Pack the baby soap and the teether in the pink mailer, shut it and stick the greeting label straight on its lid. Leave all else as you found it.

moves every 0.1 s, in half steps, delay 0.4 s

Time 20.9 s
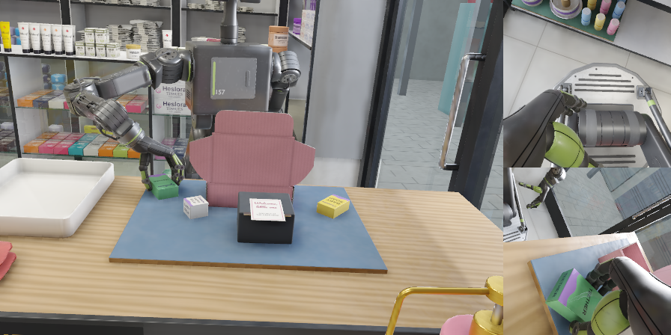C521 R442616517517597482585495553054t515511624i521579625m504582625r488579622l472569609e373572570 L502706646428567521454432557096t515512623i521394624m504394625r487393622l472395602e522612713

Rr500497499
hold
hold
R508464501500502502500
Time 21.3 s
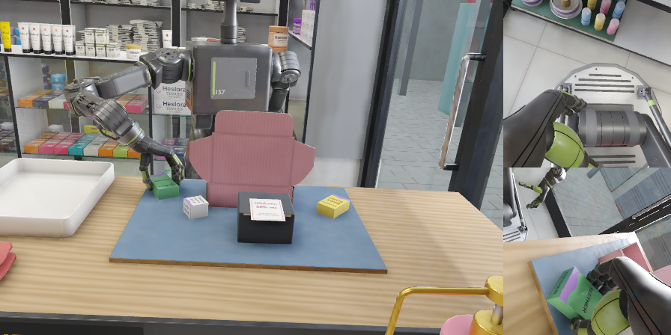C521 R442616517517597482585495553050t516515624i521580625m504580625r487580622l472576609e373572570 L502706646428567521454432557096t515512623i521394624m504394625r487393622l472395602e522612713

R519430506498504502500
R540418513494510503500
R563426520492516503500
R586436523492520503500
R599446519494526503500
R604462506498530500500
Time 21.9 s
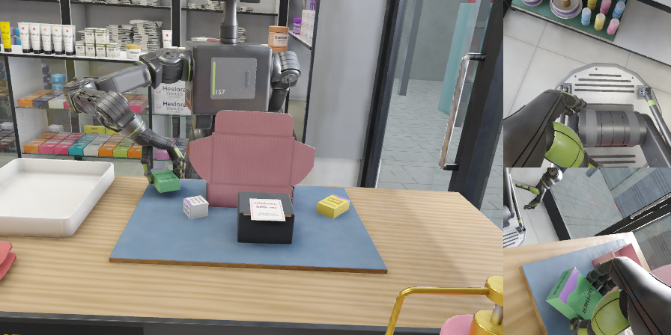C521 R444607517516597481586496551050t516515624i521580625m504580625r487580621l472576609e373569569 L502706646428567521454432557096t515512623i521394624m504394625r487393622l472395602e522612713

R604478492502532498500e553494459
R604500478505534495500
R602514466505536493500
R590522464505532493500
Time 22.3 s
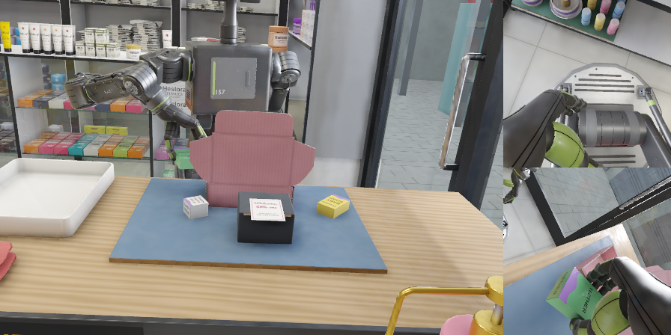C521 R462595521510596474593501536050t516515624i521580625m504580625r487580621l472576609e380567562 L502706646428567521454432557096t515512623i521394624m504394625r487393622l472395602e522612713

R568520469505526495500
R538512481502516498500
R513502492500506498500
hold
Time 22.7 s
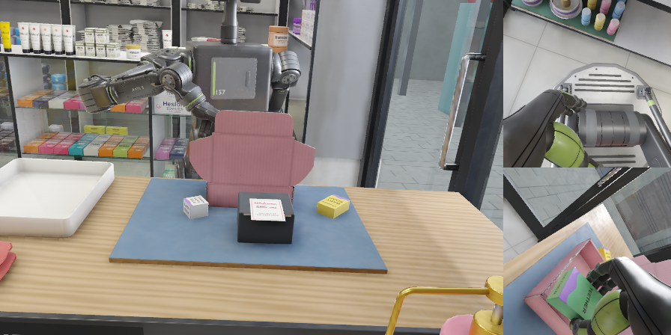C521 R481595517506597475599497514050t516515624i521580625m504580625r487580621l472576609e391568556 L502706646428567521454432557096t515512623i521394624m504394625r487393622l472395602e522612713

R498500502
R498504500
R499520496
R499536490
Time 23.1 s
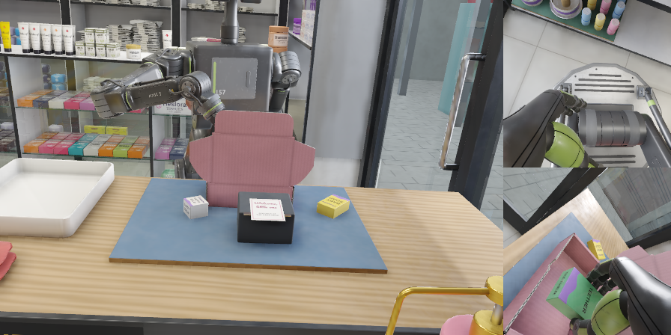C521 R491597513505597476600495502050t516515624i521580625m504580625r487580621l472576609e399569552 L502706646428566521454432557096t515512623i521394624m504394625r487393622l472395602e522612713

R499548492
R499552494
R502550498t499515497r501498500
R502542498
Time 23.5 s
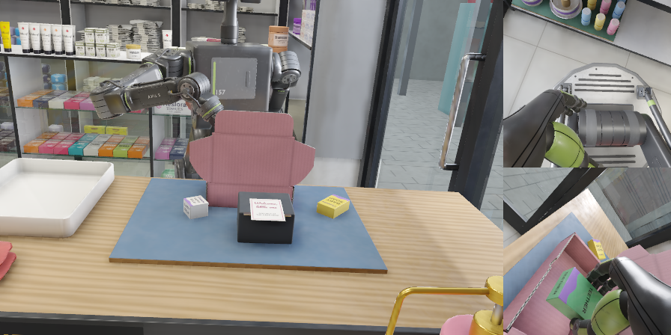C521 R491600513506597476600495502050t516515624i521580625m504580625r487580621l472576609e399571553 L502706646428566521454432557096t515512623i521394624m504394625r487393622l472395602e522612713

R502530500
R500522500
R500510500
hold
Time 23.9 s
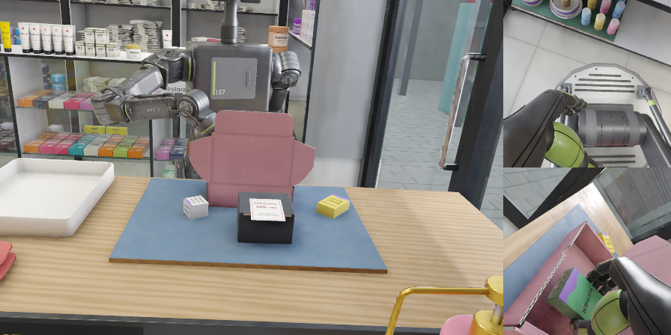C521 R490610511506597476600495502050t516515624i521580625m504580625r487580621l472576609e399575554 L502706646428567521454432557096t515512623i521394624m504394625r487393622l472395602e522612713

hold
hold
Rt500511499i500494500m500496500r500499500
R502496500t500504500i500498500m500499500
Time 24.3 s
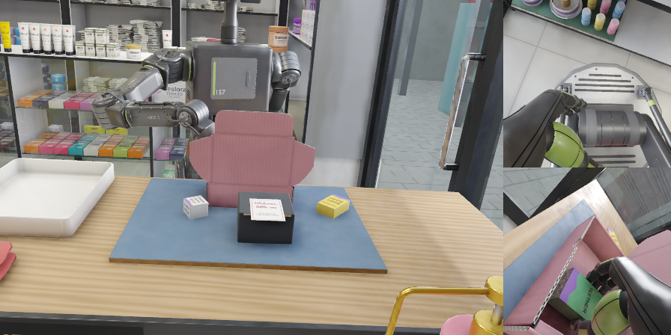C521 R490615511506597476600495502050t515515624i521579625m504580625r488580622l472576609e398578555 L502706646428566521454432557096t515512623i521394624m504394625r487393622l472395602e522612713

R502494500t500499500i500501500m500501500r500501500l500501500
R502488502t500497500i500503500m500503500r500503500l500504500
R500466502t500496500i500505500m500505500r500506500l500506500
R500440502t500492500i500508500m500508500r500508500l501511500e495468493
R501424508i500505500m500505500r500505500
R502424512t500496500
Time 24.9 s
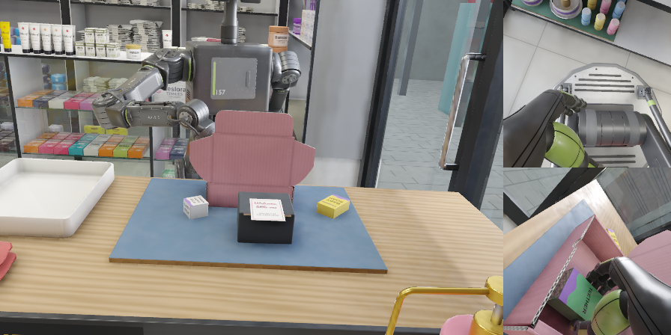C521 R490615511506597476600495502052t515513624i521580625m504580626r488580622l472576609e399577555 L502706646428566521454432557096t515512623i521394624m504394625r487393622l472395602e522612713

R501450508l500501500
R500480502l500502500
hold
Rl500501500
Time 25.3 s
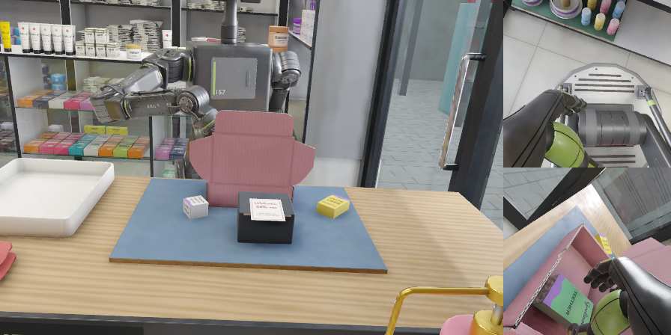C521 R490604512506597476600495502066t515506624i521588625m504588626r488588622l473588609e398572553 L502706646428566521454432557096t515512623i521394624m504394625r487393622l472395602e522612713

hold
hold
hold
R500500500
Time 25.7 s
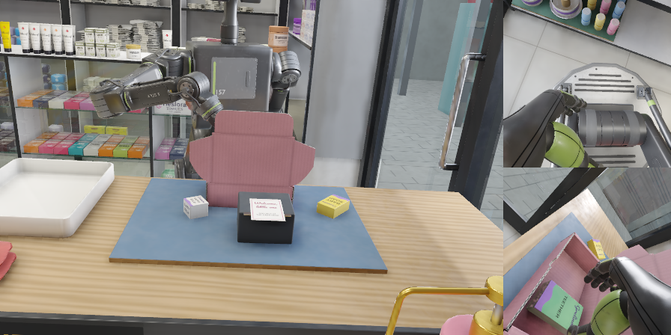C521 R490598513506597476600495502068t515505624i521588625m504588626r488588622l473589609e398569553 L502706646428566521454432557096t515512623i521394624m504394625r487393622l472395602e522612713

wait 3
L521464477494506499500e545500506
L544428454490514497500e572498507
L553414444487518496500
L553416444485516496500
